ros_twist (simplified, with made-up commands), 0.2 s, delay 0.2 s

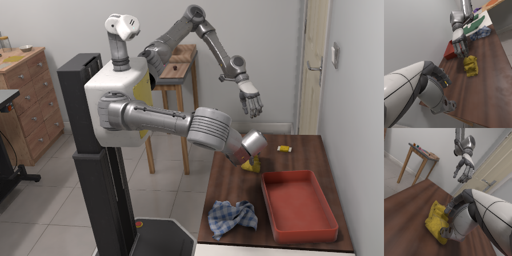R 539 2 841, 1 27 -96, 3 96 27, 37, tips 14 24 134, 25 78 136, 6 77 135, -11 78 131. L 527 263 912, 8 -12 -99, -57 81 -14, 44, tips 14 -21 134, 25 -80 135, 7 -81 135, -11 -81 131. Base. Camera 553 -1283 1681, -17 86 -47, 99 15 -8

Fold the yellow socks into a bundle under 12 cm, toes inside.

right_twist: {linear: {x: -0.002, y: -0.004, z: -0.062}, angular: {x: 0.14, y: -0.01, z: -0.08}}
right_gripper: {position: 0.037}
right_thumb: {thumb_x: 0.000, thumb_y: 0.000, thumb_z: 0.000}
right_index: {index_x: 0.000, index_y: 0.000, index_z: 0.000}
right_middle: {middle_x: 0.000, middle_y: 0.000, middle_z: 0.000}
right_ring: {ring_x: 0.000, ring_y: 0.000, ring_z: 0.000}
left_twist: {linear: {x: 0.000, y: 0.000, z: 0.000}, angular: {x: 0.00, y: 0.00, z: 0.00}}
left_gripper: {position: 0.043}
left_thumb: {thumb_x: 0.000, thumb_y: 0.000, thumb_z: 0.000}
left_index: {index_x: 0.000, index_y: 0.000, index_z: 0.000}
left_middle: {middle_x: 0.000, middle_y: 0.000, middle_z: 0.000}
left_ring: {ring_x: 0.000, ring_y: 0.000, ring_z: 0.000}
cmd_vel: {linear: {x: 0.000, y: 0.000}, angular: {z: 0.00}}
